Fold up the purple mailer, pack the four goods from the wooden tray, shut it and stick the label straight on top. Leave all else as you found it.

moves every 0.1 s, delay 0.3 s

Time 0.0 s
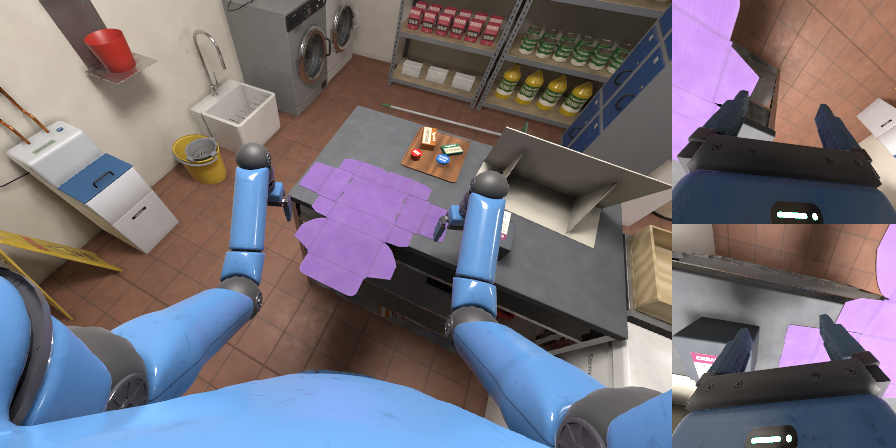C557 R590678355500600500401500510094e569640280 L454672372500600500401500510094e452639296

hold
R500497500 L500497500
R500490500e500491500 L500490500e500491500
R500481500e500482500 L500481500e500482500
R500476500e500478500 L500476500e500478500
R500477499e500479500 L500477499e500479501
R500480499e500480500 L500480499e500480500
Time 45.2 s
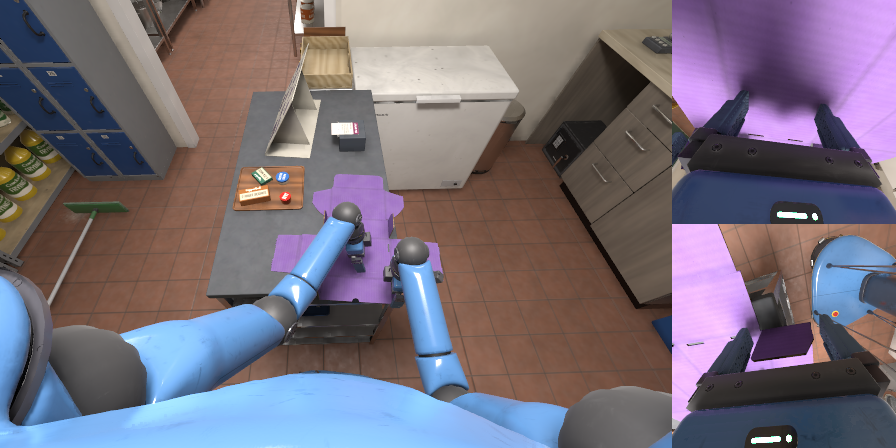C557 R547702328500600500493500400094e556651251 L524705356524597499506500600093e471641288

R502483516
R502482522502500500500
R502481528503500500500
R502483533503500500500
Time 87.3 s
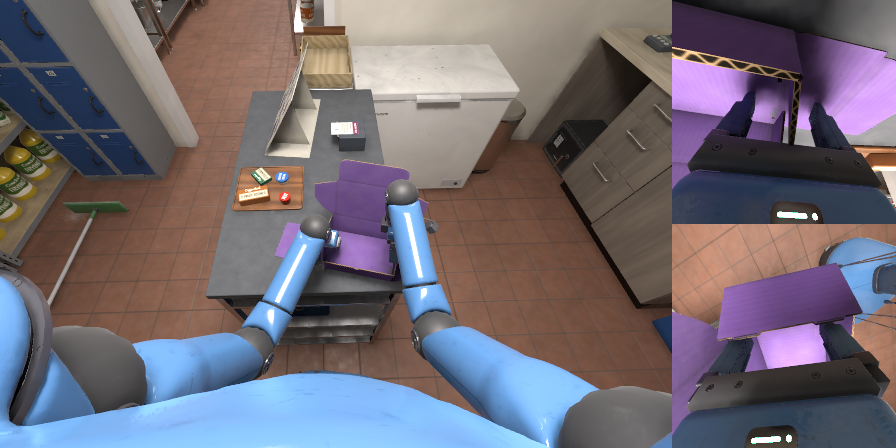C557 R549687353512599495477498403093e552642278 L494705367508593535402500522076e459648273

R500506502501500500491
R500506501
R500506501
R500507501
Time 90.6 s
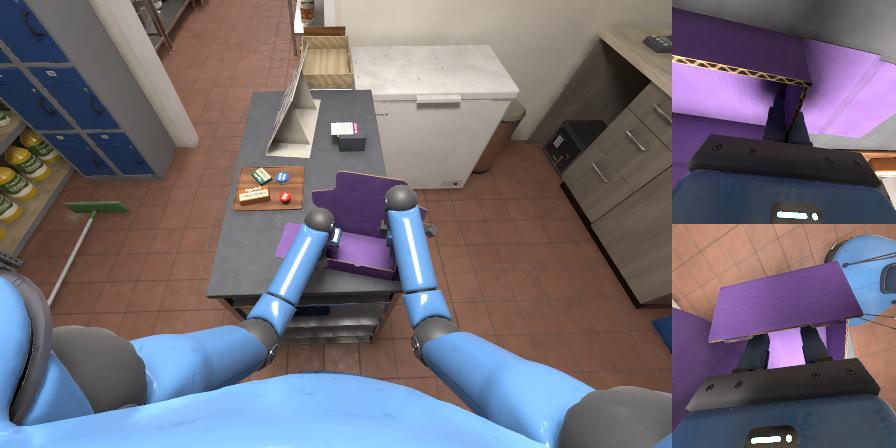C557 R548689354512599499478501403044e552643277 L495704366506596526402500521006e461647278

R500492500500500500500
R500480502506500499500
R500470502512500497494
R501470500514500497500
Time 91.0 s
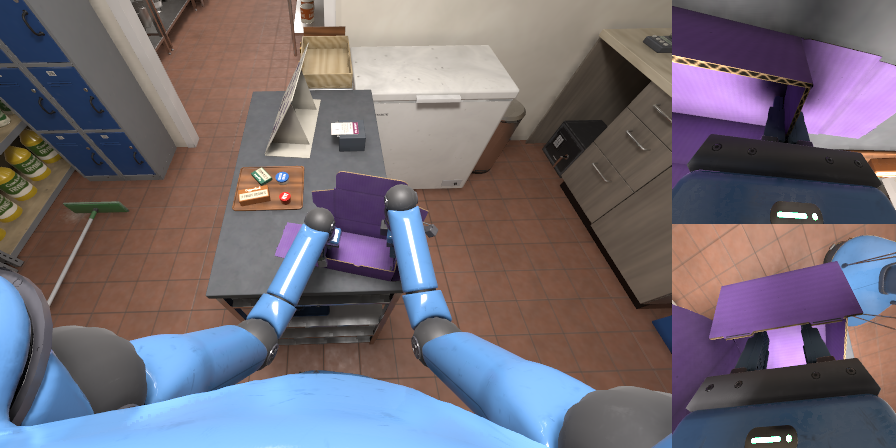C557 R548687353512599499478501403046e552643276 L495704365506596526402500521007e461647277

R503475500512502498500
R510484499507513505500
R517492497502523513500
R521497496499527517500
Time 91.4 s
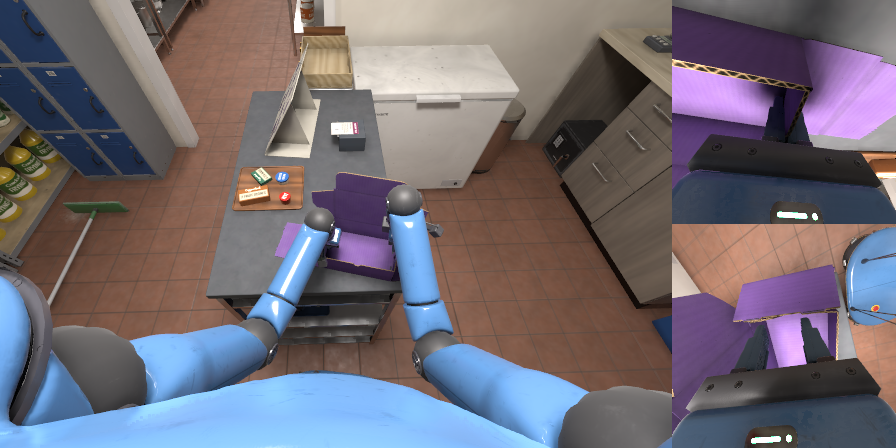C557 R549674352516597517477520405040e552646270 L495704366506597526402500521006e461647278

R521499496497528519500
R520500496496528520500
R520501496496527520500
R519504496495526520500
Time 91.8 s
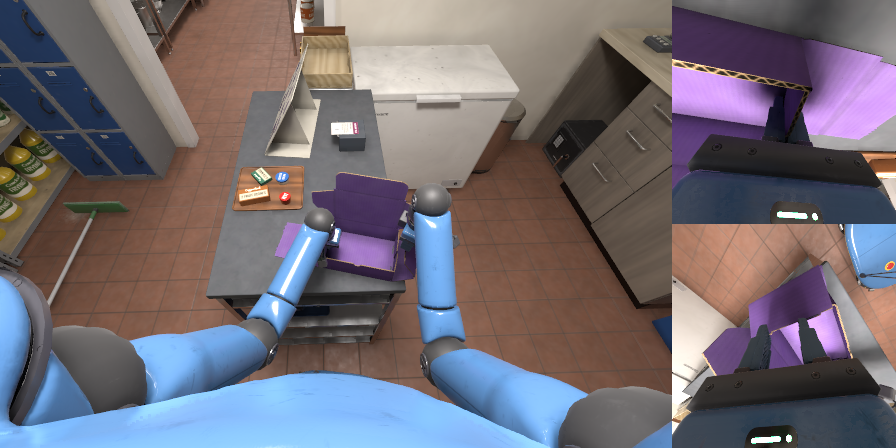C557 R557672350498599515439511422040e557647269 L495704365506597526402500521006e461647277

R518508497493526521500
R515513500492527521500
R510517502490527521500
R504521504489527521500
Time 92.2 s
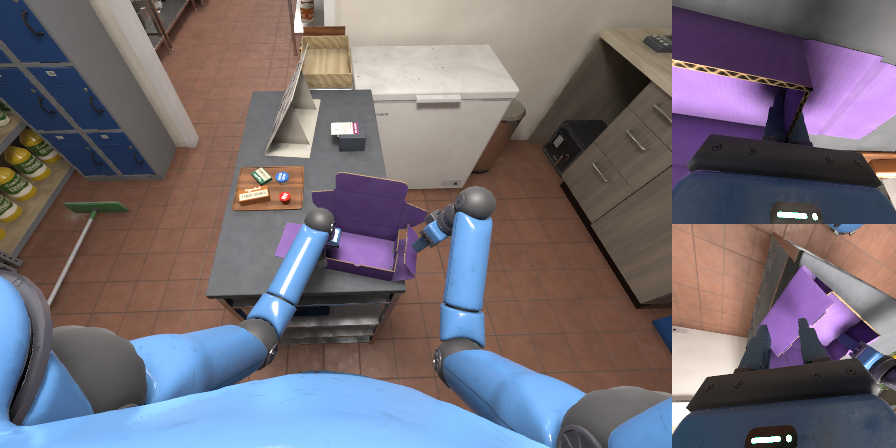C557 R565673347473595513414482453040e564647268 L495704366506596526402500521006e461647277

R501522507488527521500
R500523507488524518500
R500521506489519513500
R500513504494511507500
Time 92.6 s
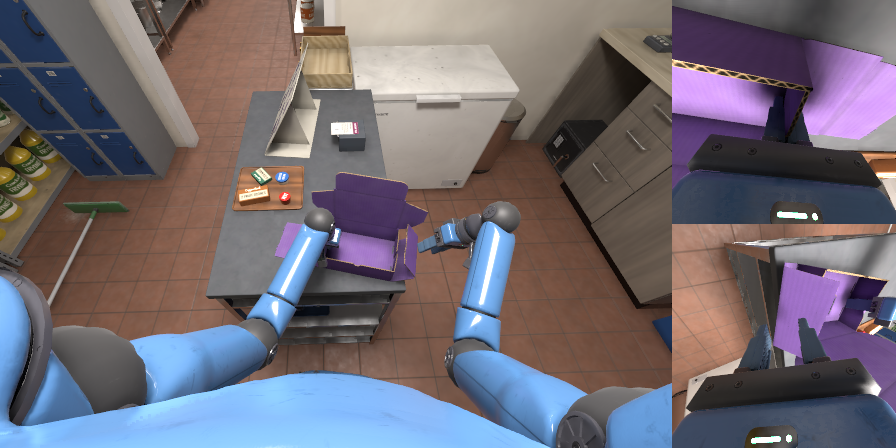C557 R568681348449585515414449496040e568646267 L495704365506596526402500521006e461647277

hold
R499501502500500500500
hold
R500501502
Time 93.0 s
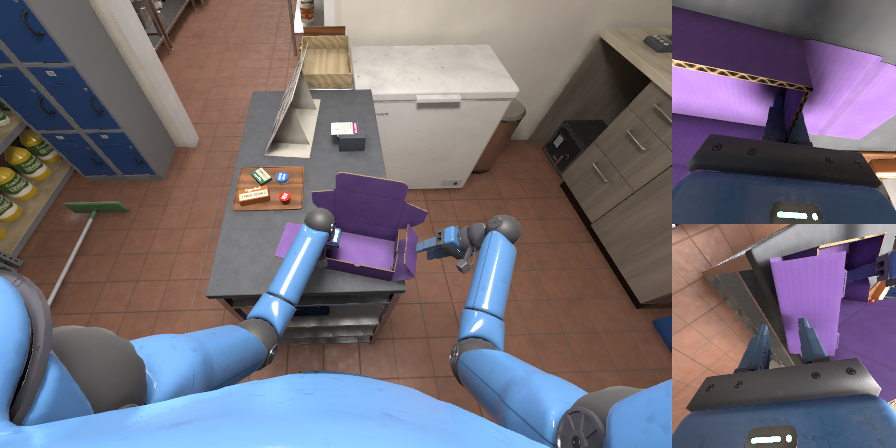C557 R568687349441579517423439517040e570646267 L495704365506596526402500521006e461647277

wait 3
R500501503
R500502504
hold
hold
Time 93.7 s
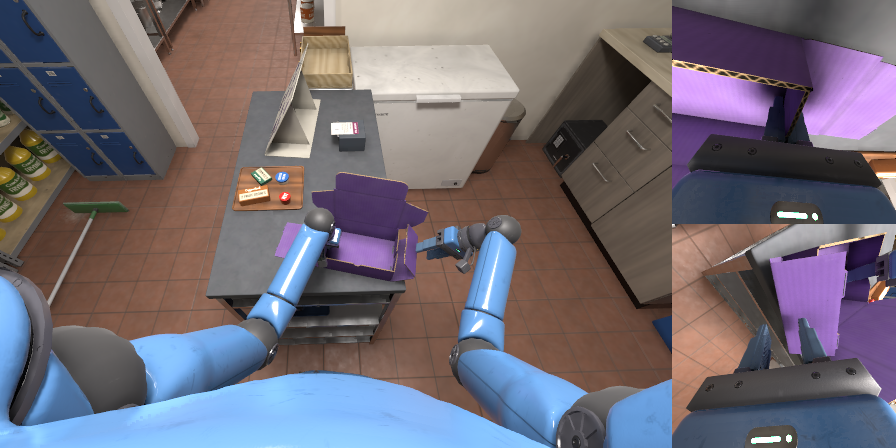C557 R568687349441579517423439517040e570646268 L495704366506596526402500521006e461647278

hold
R492506503500500501500
R484510505500500502500
R482509505
R483506505501501500500
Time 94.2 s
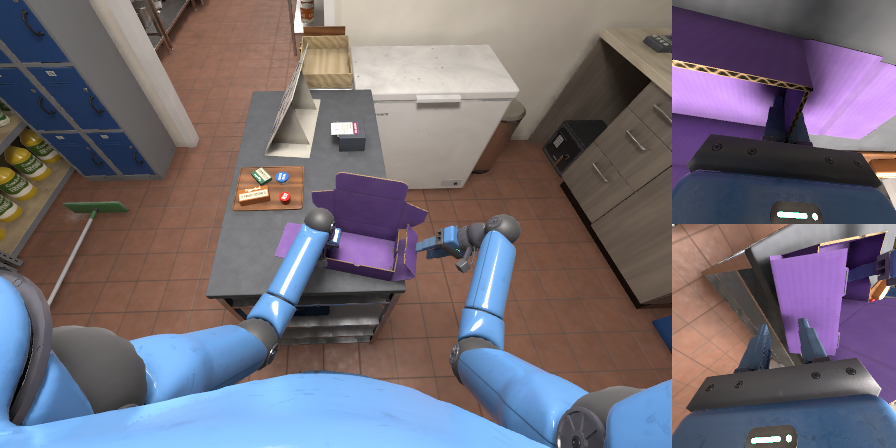C557 R568688350441579517423439516040e569646268 L495704366506596526402500521006e461647277

R484502505502502499500
R485498505501502497500
R485496505501502495500
R485496505502502493503
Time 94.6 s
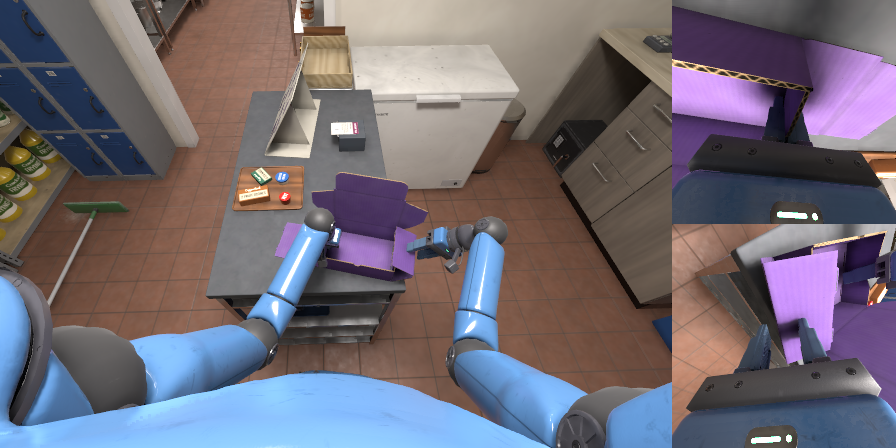C557 R560691352440578519424437516040e567647266 L495704365506596526402500521006e461647277

R485496505502502492500
R485497505502503491505
R486499505502503490500
R487501505501502489500
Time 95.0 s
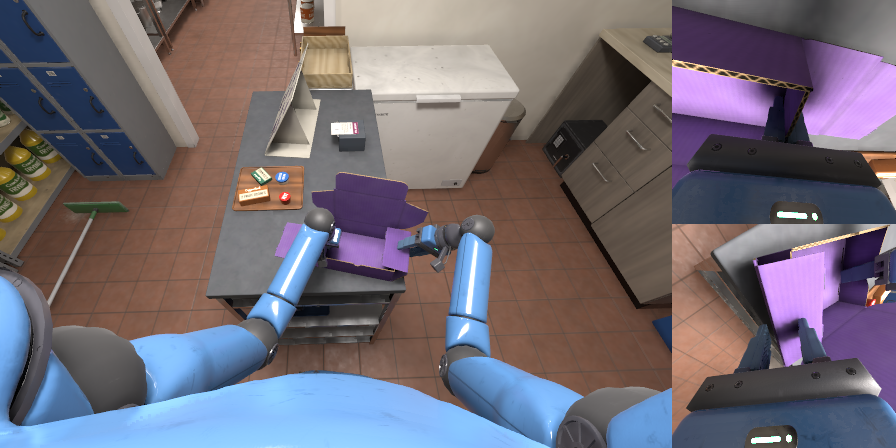C557 R554688353448582522419444517040e563648263 L495704366506597526402500521006e461647278

R488502505499501487500
R489504504497500485500
R492507503497500487500
R496509503497500490500
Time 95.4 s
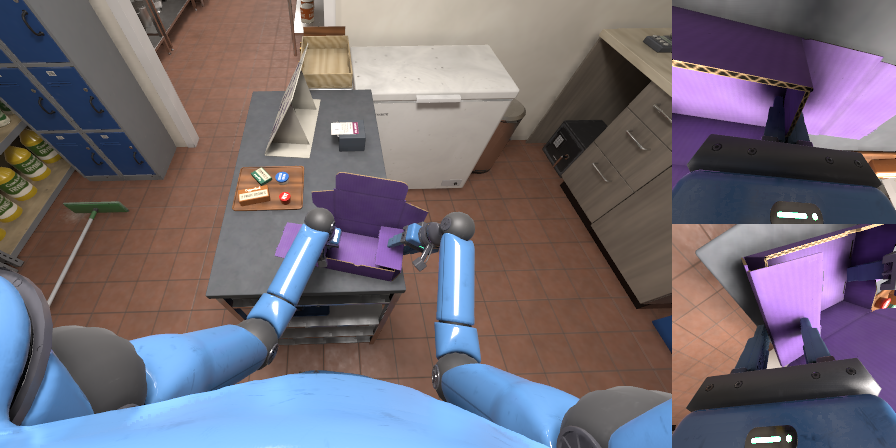C557 R548688354463589526412457519046e559649262 L495704366506597526402500521006e461647278

R498511502497500492500
R498511502498500493500
R498508502499500496500
hold
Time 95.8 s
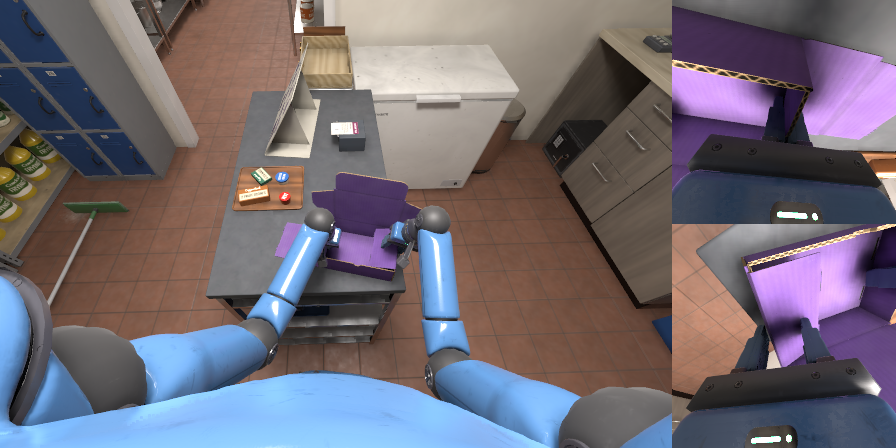C557 R545690355480596522405476521046e557648264 L495704366506596526402500521006e461647278

R499503502500500500500
hold
hold
hold
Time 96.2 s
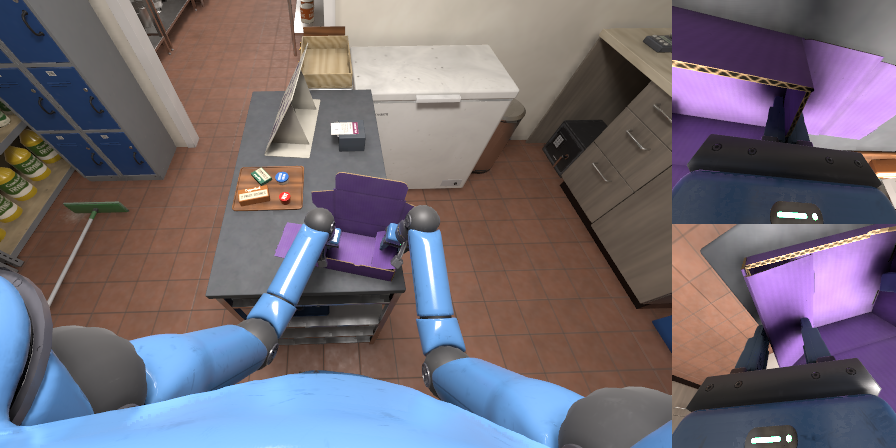C557 R545692355486597521404482521046e556648264 L495704366506596526402500521006e461647278

R499506502499500497500
R500510502498500493500
R500511502498500492500
R500511502499500492496
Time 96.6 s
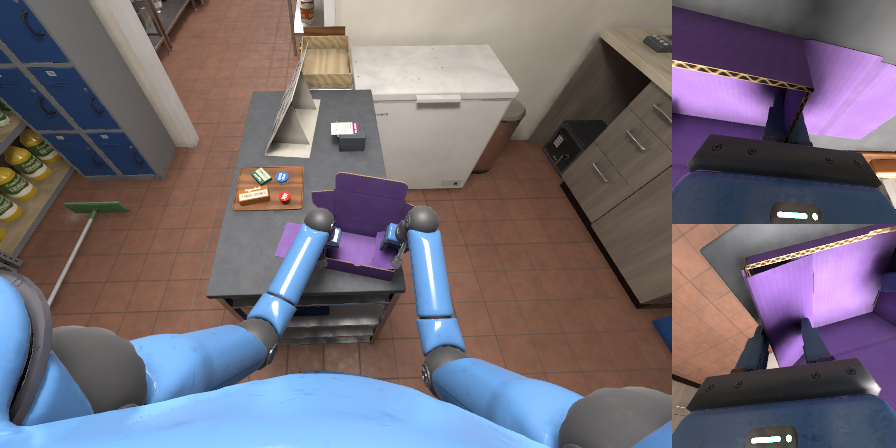C557 R545692355487597521404483521046e556648265 L495704366506596526402500521006e461647278

R503509504502500493500
R505509505506500494500
R506510506508500495496
R506510507508500495496
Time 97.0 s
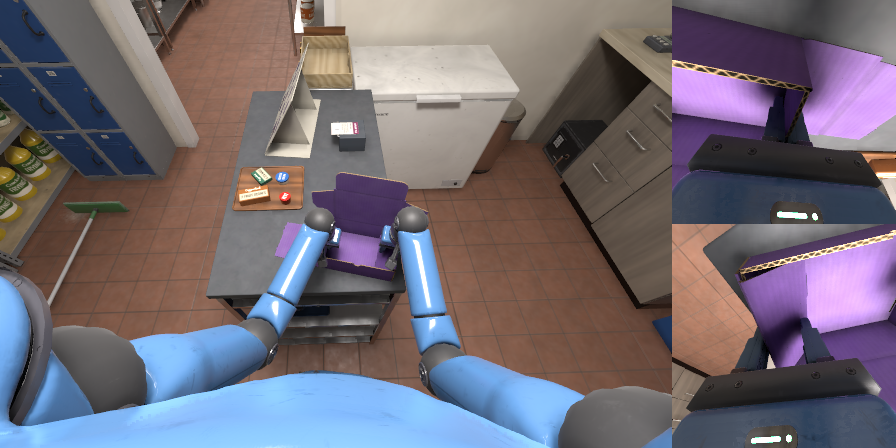C557 R545696355499598520402495521046e554648265 L495704366506596526402500521006e461647278

R507514507508500496500
R507517507508500498500
R505512504505501499500
hold
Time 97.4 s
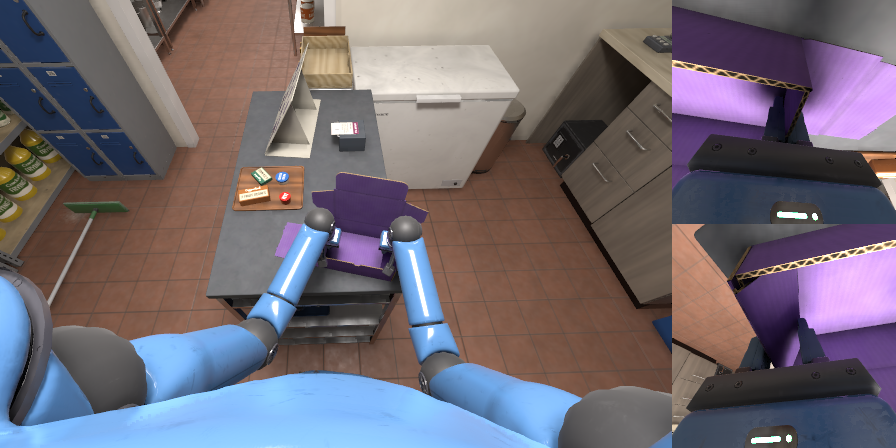C557 R548700357507595531402500521038e554649260 L495704366506596526402500521006e461647278

hold
R501503501500500500496
hold
R501503501500500500496
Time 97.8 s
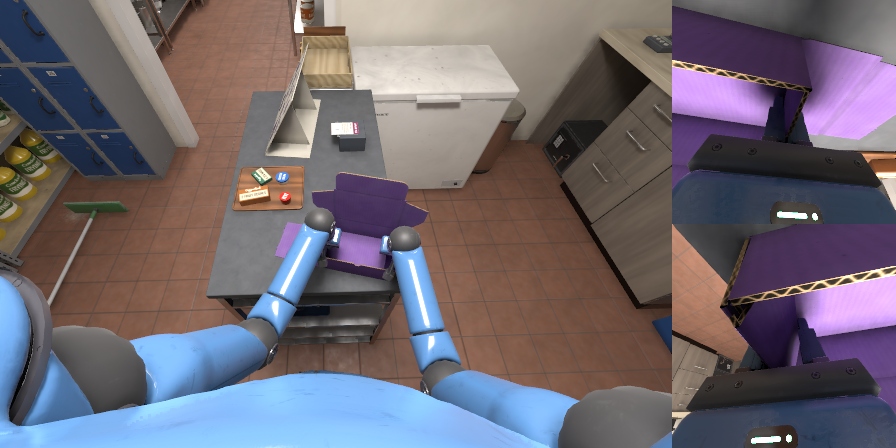C557 R549703358508593536402500522039e555649258 L496704366506596526402500521006e461647278

R502503501500500499496
hold
R502503501500500500496
hold
R502503501500500500496
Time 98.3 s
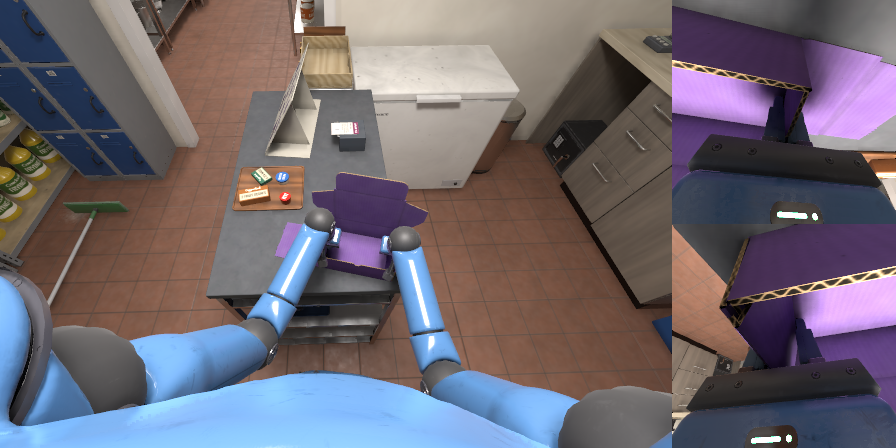C557 R549703358508593536402500521033e555649258 L496704366506596526402500521006e461647278

hold
R502502501500500499496
hold
R502502501500500500496
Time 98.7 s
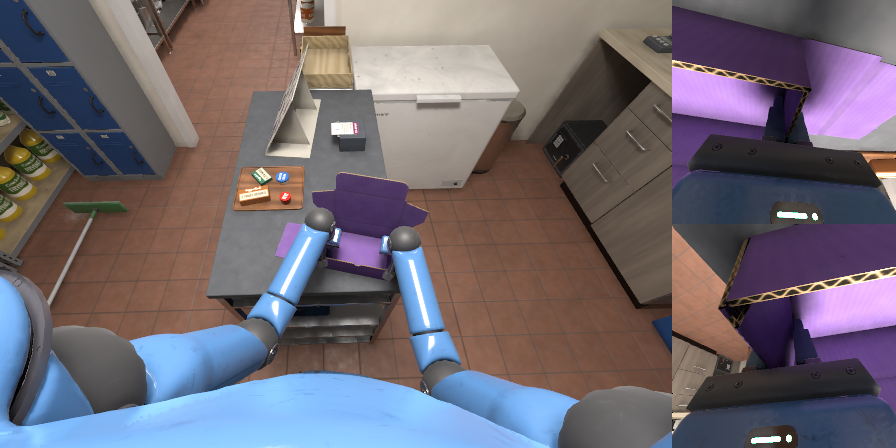C557 R549703358508593536402500521027e555649258 L496704366506596526402500521006e461647278

hold
R502502501500500499496
R502502501500499499505
hold
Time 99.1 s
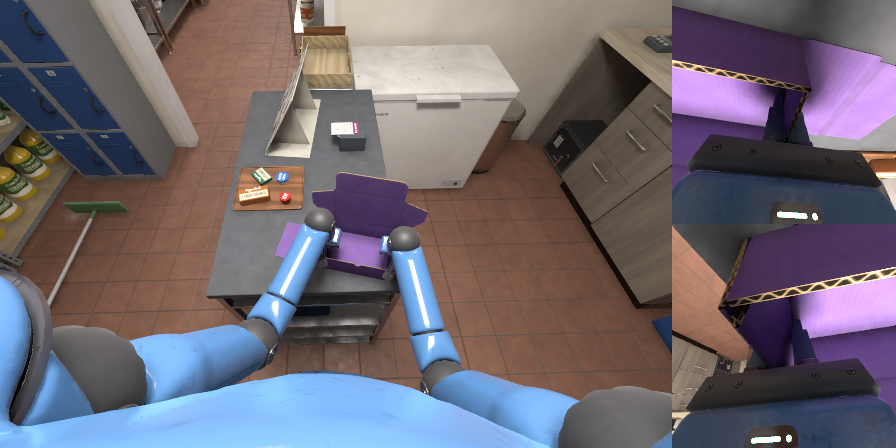C557 R549703358508593536402500522024e555649258 L496704366506596526402500521006e461647277

R501502501501500500505
hold
R501502501500500500505
hold
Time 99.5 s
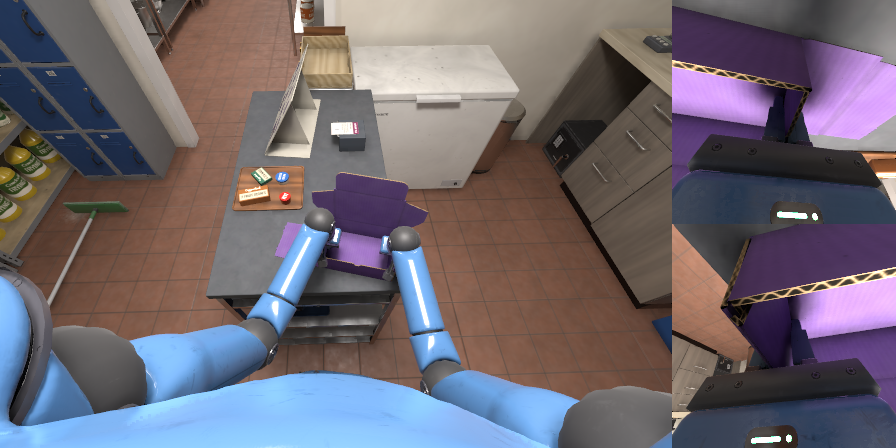C557 R550703358508593536402500521022e555649258 L495704366506596526402500521006e461647277

R501502502500499500505
hold
R500502502500499499505
hold
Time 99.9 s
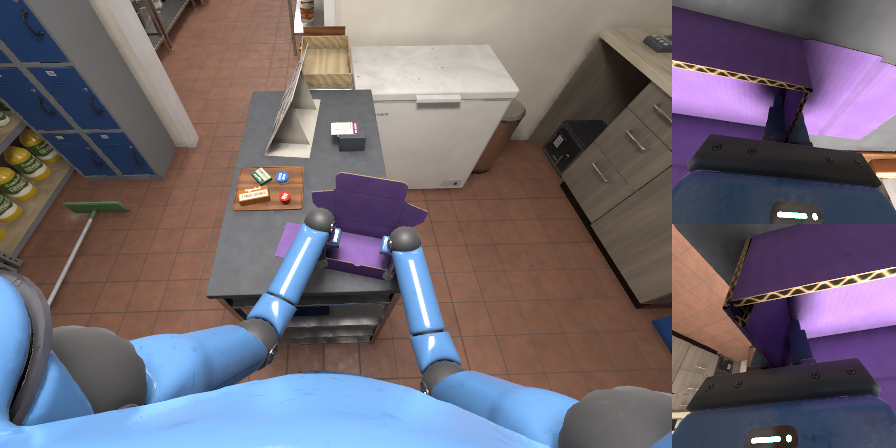C557 R550703358508593536402500522020e555649258 L495704366506596526402500521006e461647278

R500502502500500500505
hold
hold
R499502502500499500505
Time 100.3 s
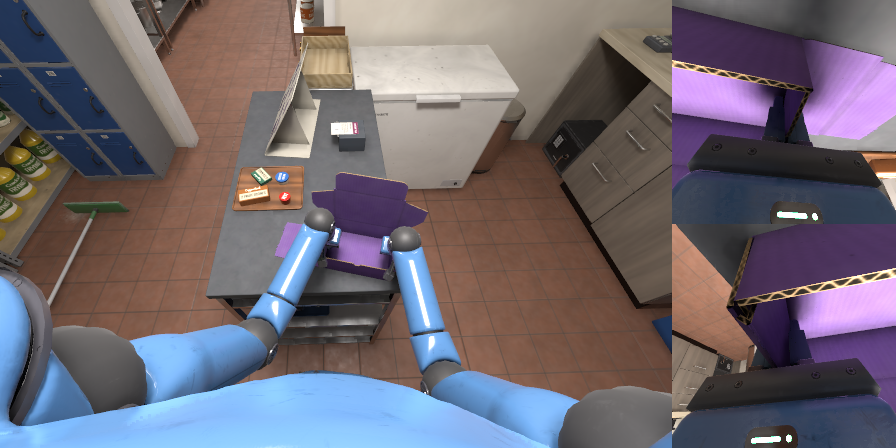C557 R550703358508593536402500521018e555649258 L495704366506596526402500521006e461647278

hold
hold
hold
hold
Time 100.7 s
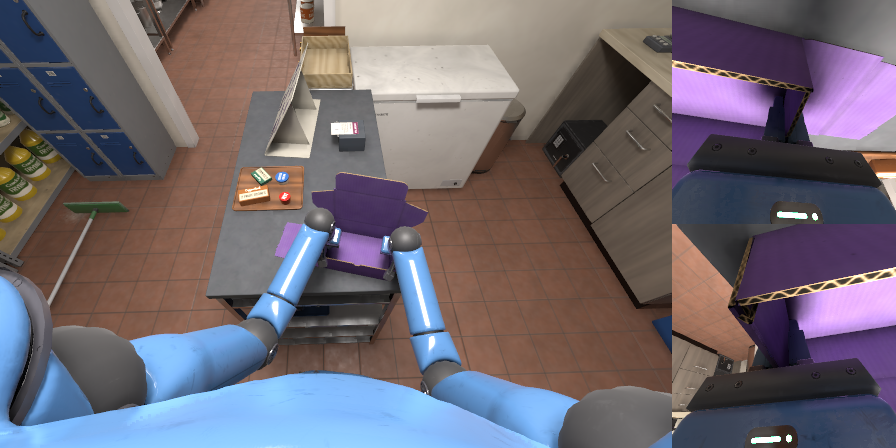C557 R550703358508593536402500522017e555649258 L495704366506596526402500521006e461647278

R498502502500500500505
R498502502500500500490
R498503502
R498505502500499500493
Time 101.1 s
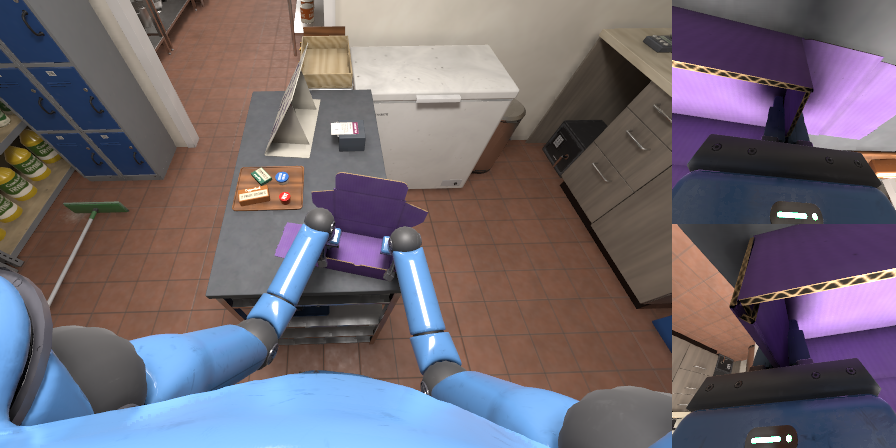C557 R550703358508593536402500522016e555649258 L495704366506596526402500521006e461647278

R498505502500499500493
R498505502500500500493
hold
R497505502
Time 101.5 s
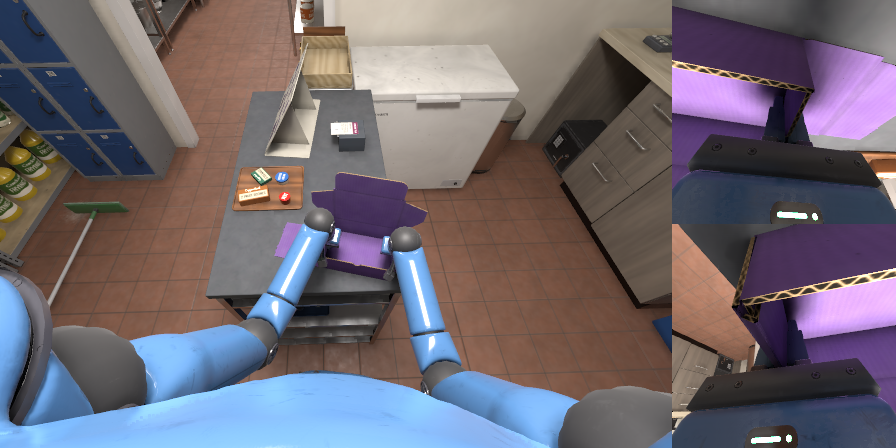C557 R550703358508593537402500521013e555649258 L495704366506596526402500521006e461647278

hold
hold
hold
hold
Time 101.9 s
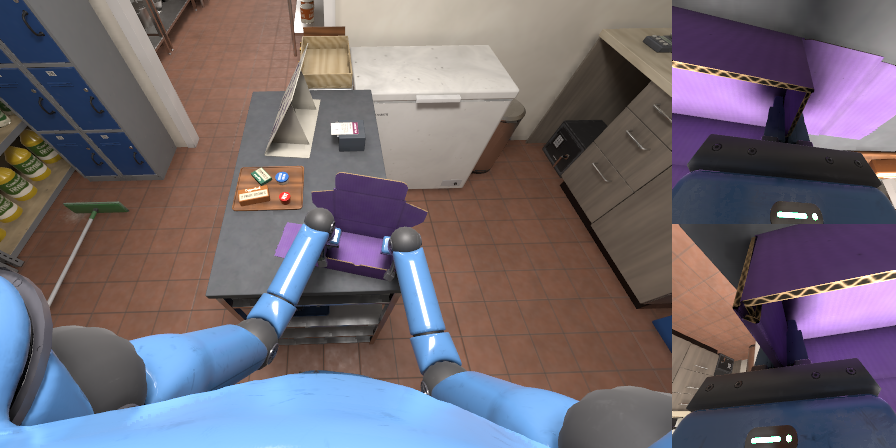C557 R550703358508593537402500522013e555649258 L495704366506596526402500521006e461647278

hold
R497507502500499500508
R498510502
R498514502
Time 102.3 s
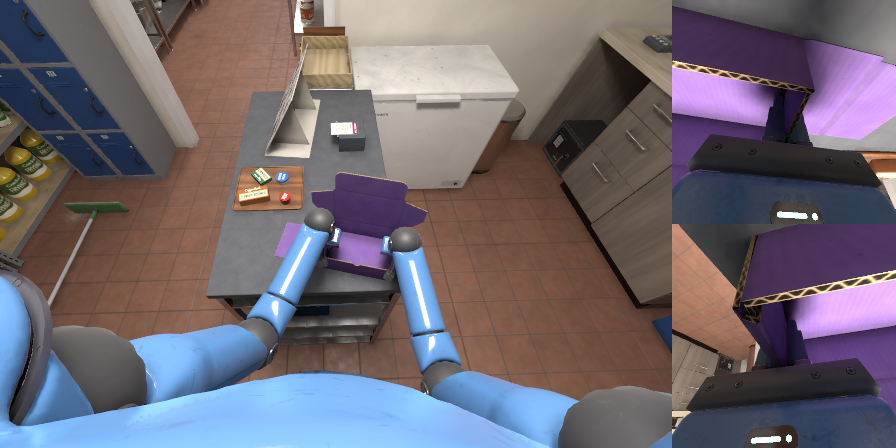C557 R550703358509593537402500522013e555649258 L495704366506596526402500521006e461647278

R498518502500500500508
R498520502
R498521502500499501508
R497520503
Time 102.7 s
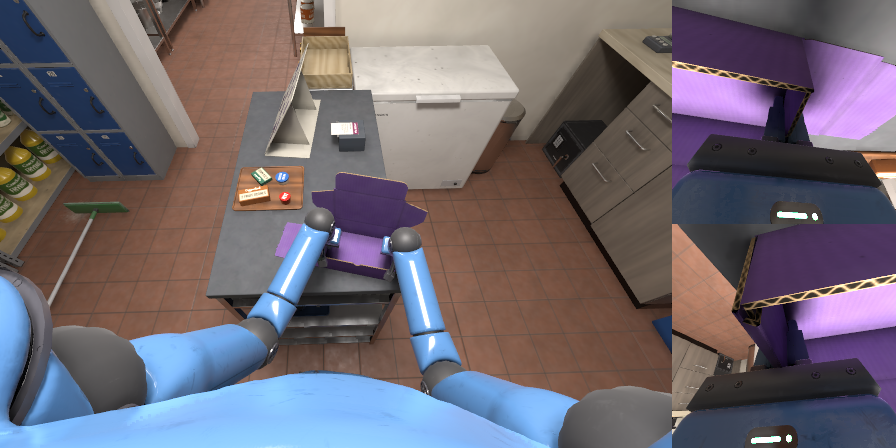C557 R550704359509593537402501522014e555649259 L496705366506596526402500521006e461646279

R496519503
R498519503
R500519503
R501519503
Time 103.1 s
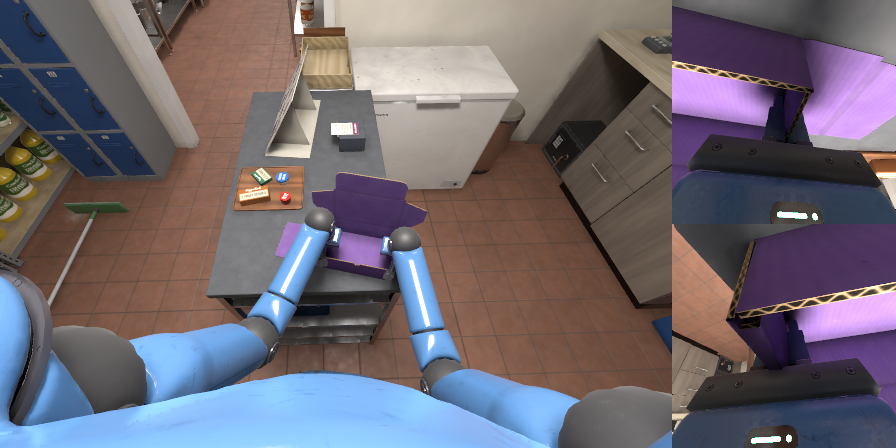C557 R550705359508593535402500522015e555649260 L496705367506596526402500521006e461646279

R502519502
R501519503
R500519503
hold
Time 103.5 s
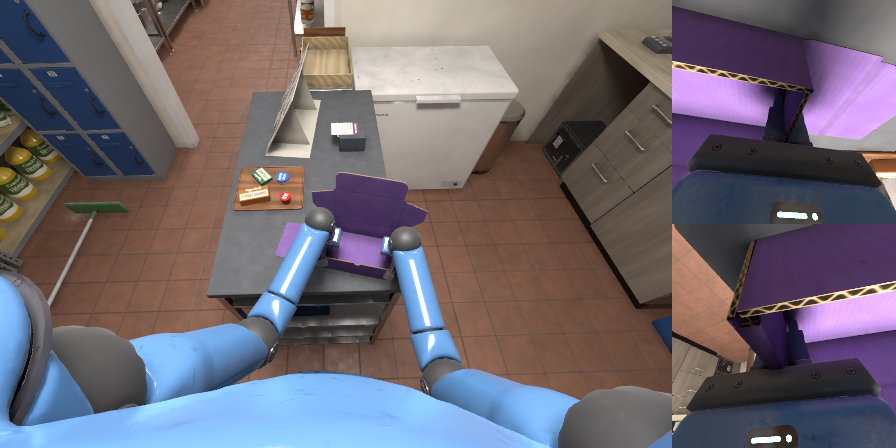C557 R551705359508593535402500522015e555649260 L496705367506596526402500521006e462646279

hold
hold
hold
hold
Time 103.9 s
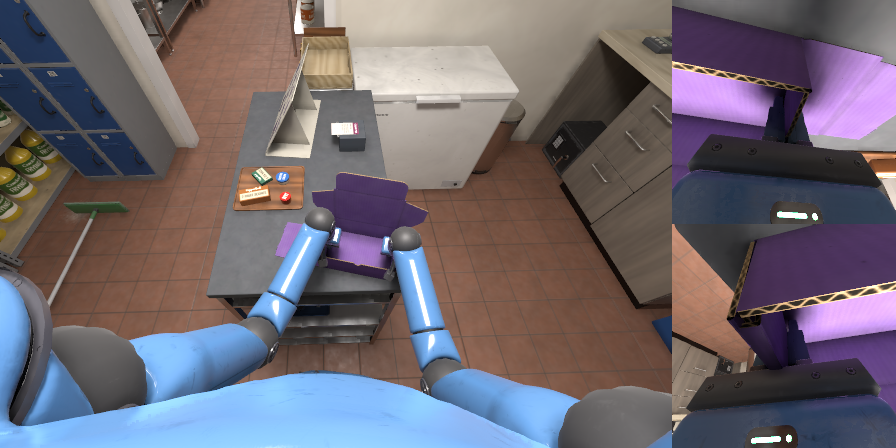C557 R550705359508593535402500522015e555649260 L496705367506596526402500521006e461646279

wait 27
L501503504
hold
hold
hold
hold
hold
hold
hold
R500514503502500499490 L501502504499500500523
R499511503 L501501503
R499510503 L500496500
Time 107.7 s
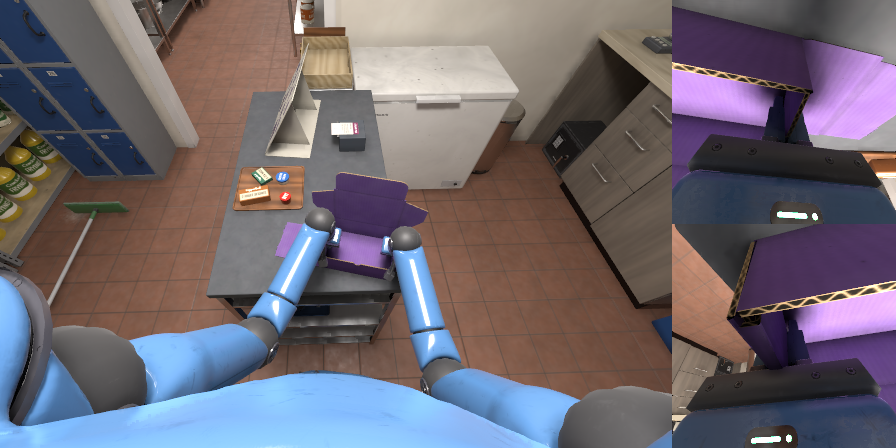C557 R551705359508593535402500522015e555649260 L496705367506596526402500521006e462646279

L498488496
L498475493
L498466491
R500510501502500500500 L498463491
